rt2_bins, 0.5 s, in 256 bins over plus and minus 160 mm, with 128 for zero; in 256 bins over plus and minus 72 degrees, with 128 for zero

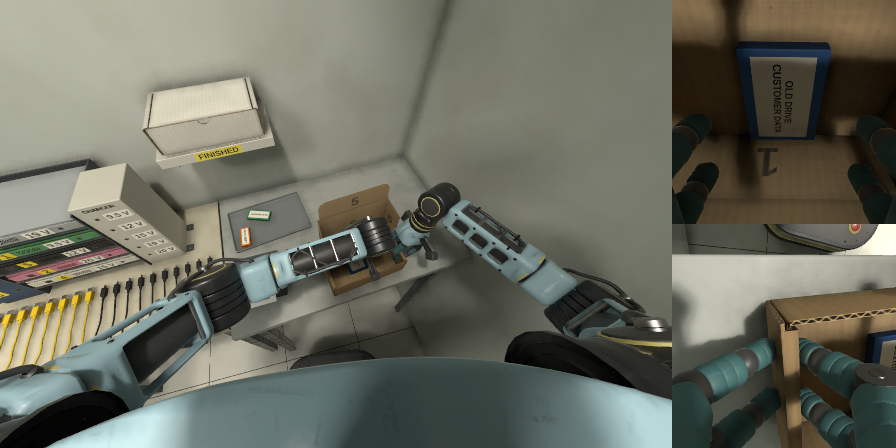R 408 -224 850, -4 21 -98, -21 96 21, 5, tips 19 -11 131, 19 10 132, -19 12 131, -19 -9 131. L 426 -94 855, 36 10 -93, -27 96 0, 91, tips 18 54 131, 19 -54 131, -19 -53 131, -19 53 132. Base. Head -7 57. Camera 123 -10 1479, 53 -6 -84, -12 -99 0

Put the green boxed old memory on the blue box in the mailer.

0 128 128 128 128 128 128 255 128 128 128 128 128 128 128 128 128 128 128 128 82 166 165 130 121 122 47 128 128 128 128 128 128 128 128 128 128 128 128 128 128 128 128 128
